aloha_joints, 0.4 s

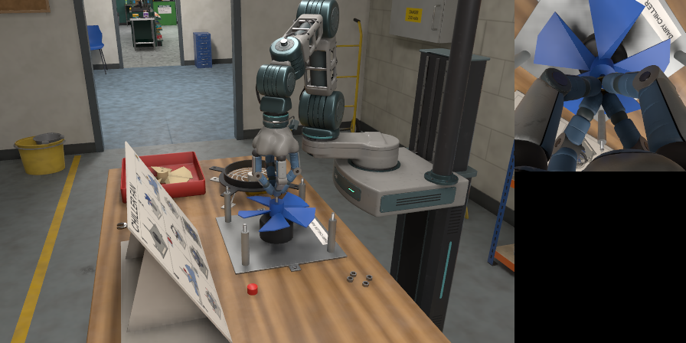R joints 19 -69 7 114 0 60 -41, 433 196 139, 0 0 -100, 0 100 0, 7, tips 0 -12 156, 17 0 157, 0 15 156, -9 0 157. Torso joints 597. Base. Camera 723 1159 597, -23 -90 -38, -97 25 -1
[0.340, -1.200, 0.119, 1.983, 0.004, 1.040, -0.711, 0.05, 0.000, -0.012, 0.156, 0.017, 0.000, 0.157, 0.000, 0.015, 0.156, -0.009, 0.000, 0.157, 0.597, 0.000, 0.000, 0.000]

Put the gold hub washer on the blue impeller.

[0.344, -1.202, 0.124, 1.994, 0.002, 1.023, -0.712, 0.00, 0.000, -0.003, 0.151, -0.002, 0.000, 0.147, 0.000, 0.000, 0.148, 0.009, 0.000, 0.146, 0.597, 0.000, 0.000, 0.000]
